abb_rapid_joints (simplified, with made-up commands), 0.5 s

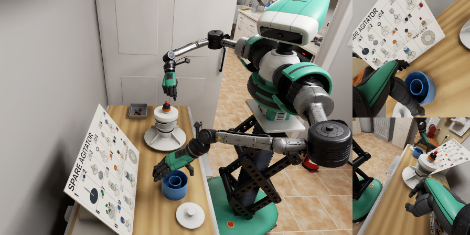R joints 93 59 -101 92 128 -64 -56, 450 -190 138, -21 4 -98, 17 99 0, 8, tips 15 30 124, 15 63 125, 6 43 74, -10 40 66, -22 39 60. L joints 96 77 -112 112 53 -45 52, 491 329 91, 0 1 -100, -100 -1 0, 96, tips 15 22 118, 21 -115 119, 4 -116 120, -12 -116 116, -28 -113 96. Torso joints 322. Base. Camera 570 923 751, -10 -83 -56, -99 8 6
T_ROB_R: MoveAbsJ [93.4,58.6,-101.4,91.9,128.1,-64.3,-55.6], v10, fine, tool0;
T_ROB_R: g_MoveTo 8.2;
T_ROB_R: Set_thumb [14.8,30.1,124.0];
T_ROB_R: Set_index [15.4,63.4,125.4];
T_ROB_R: Set_middle [6.1,43.3,73.8];
T_ROB_R: Set_ring [-9.6,40.2,66.1];
T_ROB_R: Set_little [-21.7,39.2,59.8];
T_ROB_L: MoveAbsJ [96.3,77.5,-111.9,112.4,53.1,-45.5,52.2], v10, fine, tool0;
T_ROB_L: g_MoveTo 96.0;
T_ROB_L: Set_thumb [14.7,21.5,118.0];
T_ROB_L: Set_index [20.8,-114.9,119.2];
T_ROB_L: Set_middle [4.2,-115.7,120.1];
T_ROB_L: Set_ring [-12.5,-115.8,116.4];
T_ROB_L: Set_little [-28.0,-112.8,96.2];
Set_torso [321.8];
Set_base [0.0,0.0,0.0];

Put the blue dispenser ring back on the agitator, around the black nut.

T_ROB_R: g_MoveTo 8.3;
T_ROB_R: Set_index [14.6,63.8,125.2];
T_ROB_R: Set_middle [6.0,43.2,73.9];
T_ROB_R: Set_ring [-9.6,40.2,65.8];
T_ROB_R: Set_little [-21.6,39.2,59.8];
T_ROB_L: MoveAbsJ [94.9,77.4,-112.2,112.3,50.9,-44.3,53.9], v20, fine, tool0;
T_ROB_L: Set_thumb [14.8,21.4,118.1];
T_ROB_L: Set_index [20.7,-114.2,118.5];
T_ROB_L: Set_middle [4.2,-114.8,120.1];
T_ROB_L: Set_ring [-12.5,-115.6,116.6];
T_ROB_L: Set_little [-28.0,-112.8,96.3];
